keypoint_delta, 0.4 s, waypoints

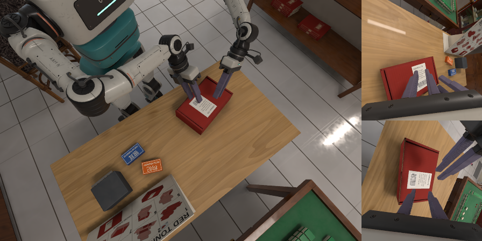R 57 669 341, 37 88 -31, 68 -48 -56, 42. L 158 672 358, -30 78 -55, -57 -61 -55, 23. Base. Camera 1600, -1 94 33, 100 1 0

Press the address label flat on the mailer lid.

R455456431458516535503509498 L506463573491498485550535547 B500500500
